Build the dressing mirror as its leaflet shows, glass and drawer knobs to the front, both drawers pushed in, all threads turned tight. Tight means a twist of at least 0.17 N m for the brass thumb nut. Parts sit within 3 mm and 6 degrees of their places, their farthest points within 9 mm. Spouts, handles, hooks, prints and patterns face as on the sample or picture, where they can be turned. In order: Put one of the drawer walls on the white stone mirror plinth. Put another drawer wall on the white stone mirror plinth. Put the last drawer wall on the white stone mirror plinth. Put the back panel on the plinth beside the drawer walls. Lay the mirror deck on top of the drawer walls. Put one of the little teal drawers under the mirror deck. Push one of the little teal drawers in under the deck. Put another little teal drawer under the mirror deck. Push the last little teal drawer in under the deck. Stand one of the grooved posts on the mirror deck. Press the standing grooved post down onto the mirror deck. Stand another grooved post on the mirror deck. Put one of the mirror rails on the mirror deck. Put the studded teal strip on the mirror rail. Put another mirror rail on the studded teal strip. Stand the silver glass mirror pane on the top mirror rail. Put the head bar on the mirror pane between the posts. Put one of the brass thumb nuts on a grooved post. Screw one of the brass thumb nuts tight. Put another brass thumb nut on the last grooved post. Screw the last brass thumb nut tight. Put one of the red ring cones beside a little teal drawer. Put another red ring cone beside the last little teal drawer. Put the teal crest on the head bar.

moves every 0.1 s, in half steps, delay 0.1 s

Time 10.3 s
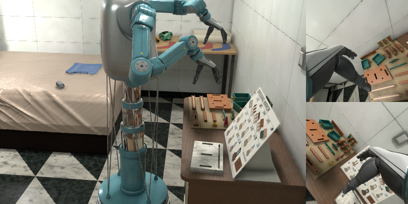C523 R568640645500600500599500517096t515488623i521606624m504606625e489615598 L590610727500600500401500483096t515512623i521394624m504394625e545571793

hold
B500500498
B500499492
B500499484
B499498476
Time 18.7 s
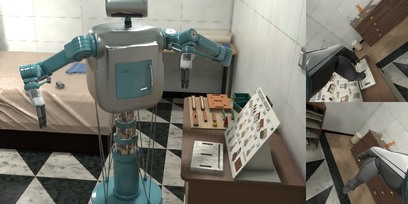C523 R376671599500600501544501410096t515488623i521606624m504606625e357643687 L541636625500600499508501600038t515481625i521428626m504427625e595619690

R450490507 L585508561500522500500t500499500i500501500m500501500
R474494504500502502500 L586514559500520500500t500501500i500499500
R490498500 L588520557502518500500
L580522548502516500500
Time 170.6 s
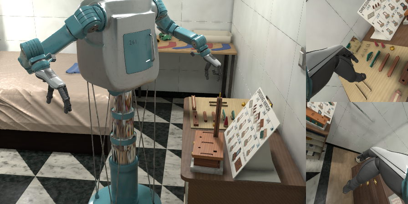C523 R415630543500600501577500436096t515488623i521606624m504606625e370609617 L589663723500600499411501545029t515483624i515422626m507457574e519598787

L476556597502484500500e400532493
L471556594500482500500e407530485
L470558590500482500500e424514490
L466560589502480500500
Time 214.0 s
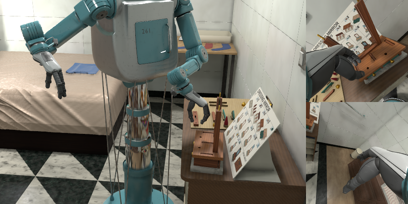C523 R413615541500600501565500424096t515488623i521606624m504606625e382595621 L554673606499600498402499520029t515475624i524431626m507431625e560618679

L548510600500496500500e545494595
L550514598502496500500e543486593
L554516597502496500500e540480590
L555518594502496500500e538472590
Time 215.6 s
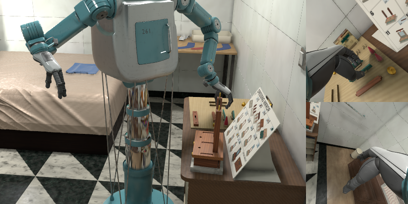C523 R413615541500600501565500424096t515488623i521606624m504606625e382595621 L602690688500600499400500509029t515475624i524431626m507431625e585589741

L522530528
L506526509
L498516500
hold
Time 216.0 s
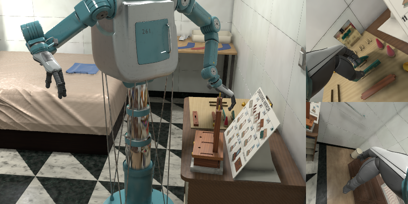C523 R413615541500600501565501424096t515488623i521606624m504606625e382595621 L606696694500600499400500509029t515475624i524431626m507431625e584590740

hold
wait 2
L500506500502498498500t500494500i500506500m500505500
L498512500
Lt500494500i500506500m500505500
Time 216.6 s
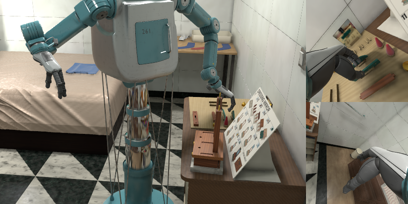C523 R413615541500600501565501424096t515488623i521606624m504606625e382595621 L606697694501600500400501508027t515474625i524432626m507432625e583592740

L498502500500498500500t500498499i499502499m500501499
Lt500494499i499504499m500503499
Lt500499500i500501500m500501500
Lt500496499i500503500m500502500
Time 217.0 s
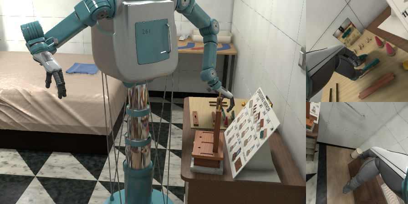C523 R413615541500600501565501424096t515488623i521606624m504606625e382595621 L606698694501600500400501507015t515468624i523438625m507437625e583593740

Lt501493498i500504499m500504499
L500504500t500502500i500499500m500501500
L500514500
L500524500t499505502e497514486
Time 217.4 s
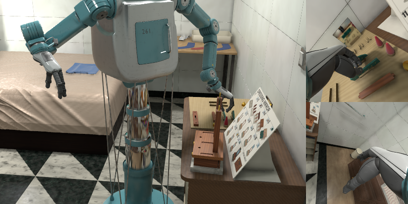C523 R413615541500600501565501424096t515488623i521606624m504606625e382595621 L606698694501600500400501507007t516463623i524441625m507440624e583593739

L502526500m500499501
L502524500
L500514500
hold
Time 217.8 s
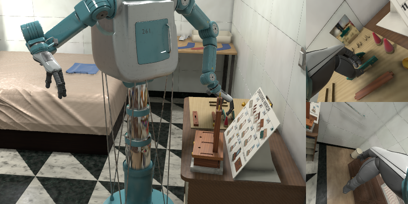C523 R413615541500600501565501424096t515488623i521606624m504606625e382595621 L606704694501600500400501507014t515468625i524439625m507439625e581596737

hold
L500500502t500496500i500502501m500503500
L500502502t500493500i500504501m500506500
Li500506500
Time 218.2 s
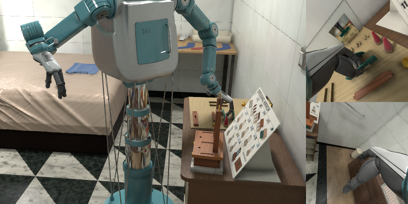C523 R413615541500600501565501424096t515488623i521606624m504606625e382595621 L606704694501600500400501507013t515467625i524439626m507439626e581597737

L500504498t500494499i500508499m500506499
Lt500499499i500507499m500501499
L500502500t500495499i500502499m500502499
Lt501490497i499502498m499503498
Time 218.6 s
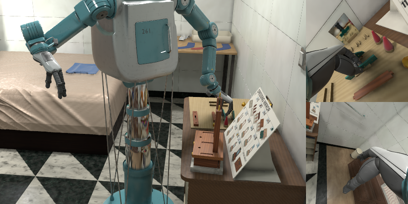C523 R413615541500600501565501424096t515488623i521606624m504606625e382595621 L606705694501600500400501507003t515463625i524445626m507444625e581597736

L500498500t502485496i499504498m499505498
L500484500t502486495i498506498m499506498
L497468497500502500500
L484450481500508500500
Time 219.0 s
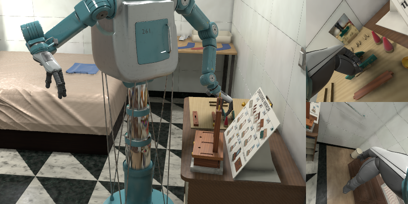C523 R413615541500600501565501424096t515488623i521606624m504606625e382595621 L606702694501600500400501507001t515460624i524444626m506444626e582595738

L467436460500512500500m500506497
L457428444500512500500
L455426432500512498500
L455426426499514496500
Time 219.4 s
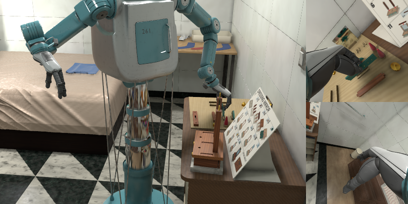C523 R413615541500600501565501424096t515488623i521606624m504606625e382595621 L600691686501600500401501514001t515460624i524444626m506444625e584591740

L457426423499514496500e510504481
L460428421499512494500
L464430418499514494500
L466430417498514492500
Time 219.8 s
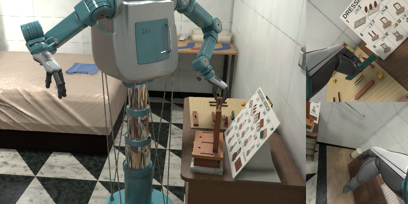C523 R413615541500600501565501424096t515488623i521606624m504606625e382595621 L591675670505600499403505523001t515460624i524444626m506444625e586592736

L468430417496516493500
L469430415496516493500
L471432414497518495500e505526440
L473434414499518494500
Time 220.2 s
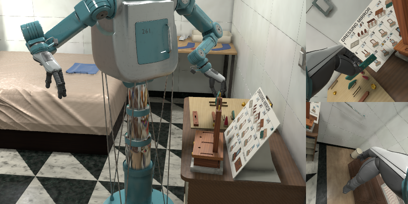C523 R413615541500600501565501424096t515488623i521606624m504606625e382595621 L584660652510599497407510534001t515460624i524444626m506444625e586598728

L475434411499518496500
L476434409500516498500
L478436409500516502500
L480440406501514504500e502508403
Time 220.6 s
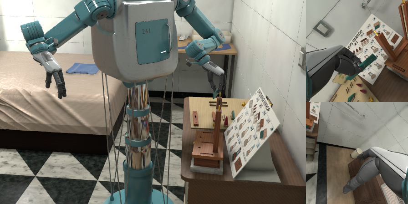C523 R413615541500600501565501424096t515488623i521606624m504606625e382595621 L579645633512599495412513546001t515460624i524444626m506444625e586603712

L483440403501508506500t501488496i499507497e498502394
L485444401504502507500e490498386
L486448399504496507500e480492381
L488456396504486507500e469486378
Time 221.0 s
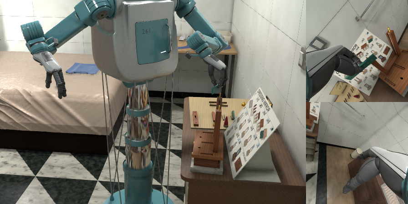C523 R414615541500600501565501424096t515488623i521606624m504606625e382595621 L575633613508600496415509551001t515461624i524444625m506444625e586604690

L490464398504476509500
L495486409502468508500
L498506425501466506500
L500526453500468502500
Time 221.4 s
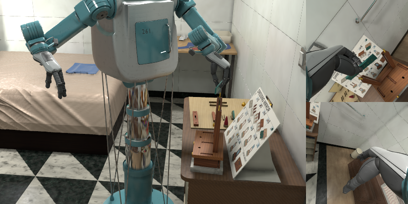C523 R413615541500600501565501424096t515488623i521606624m504606625e382595621 L573626592502600500407502537001t515461624i524445625m506444625e578601665

L501536477498472500500
L503538493
L502530500498494500500
L502518502
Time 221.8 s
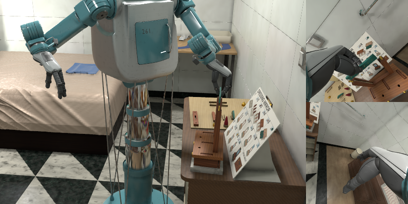C523 R413615541500600501565501424096t515488623i521606624m504606625e382595621 L573633585500600500402500519001t515461624i524445625m506444625e570602658

hold
hold
L500500500
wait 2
L500508500502502498500
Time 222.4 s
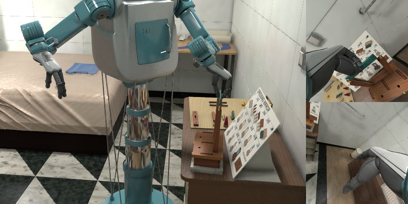C523 R413615541500600501565501424096t515488623i521606624m504606625e382595621 L573635585500600500402500519001t515461624i524445625m506444625e570602658

L498516502503504495500
L498520502503504495500
L500518502
L500518500
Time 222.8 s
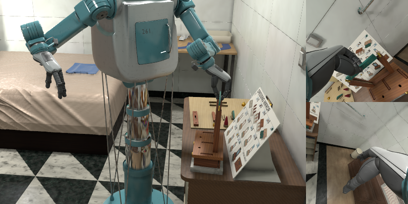C523 R413615541500600501565501424096t515488623i521606624m504606625e382595621 L573637585503600502402502521001t515461624i524445625m506444625e569603659

L500518500
L500514500
L500510500
L500506500
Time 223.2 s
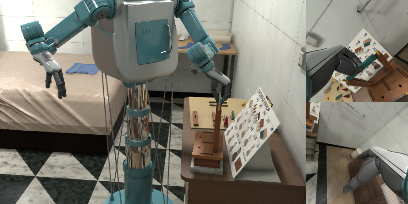C523 R413615541500600501565501424096t515488623i521606624m504606625e382595621 L573641585503600502402503521001t515461624i524445625m506444625e569604659

hold
hold
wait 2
L500518500502500502500
L500538500504500501500e496502499
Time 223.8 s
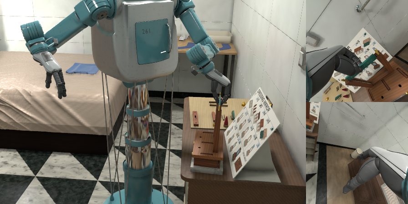C523 R413615541500600501565501424096t515488623i521606624m504606625e382595621 L573642585503600502402503521001t515461624i524445625m506444625e569604659

L500564500e490508502
L500582498500498500500e481514506
L500592500e475518505
L500592500e474516504
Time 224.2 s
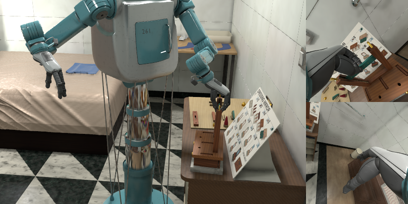C523 R413615541500600501565501424096t515488623i521606624m504606625e382595621 L573654585502600504402502520001t515461624i524445625m506444625e566606660

L500592502e471514498
L498590502e470510492
L498576500e477502487
L500560500498498500500e484494483
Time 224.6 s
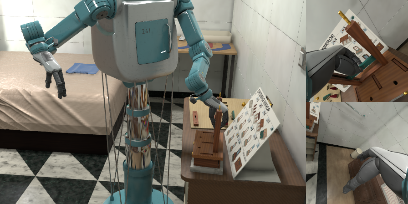C523 R413615541500600501565501424096t515488623i521606624m504606625e382595621 L573674586502600504402502520001t515461624i524445625m506445625e560608659

L500538500e491492486
L500522500e496494491
L500510500
hold
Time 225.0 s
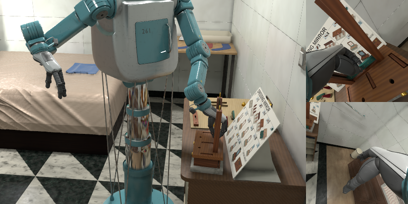C523 R413615541500600501565501424096t515488623i521606624m504606625e382595621 L573683586502600503402502519001t515461624i524445625m506445625e557607656

hold
hold
hold
Lt501494498i499503499m500503499
L500502500t500501500i500501500m500501500
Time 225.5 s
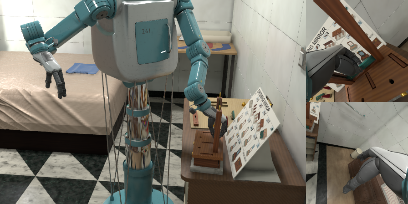C523 R413615541500600501565500424096t515488623i521606624m504606625e382595621 L573683586502600503402502519001t515461624i524445625m506445625e557607656

Li500499500m500499500e507494494
L500500500t500501500i500498500m500498500
L500486502t500501500i500497500m500497500
L497470503t500502500i500497500m500497500
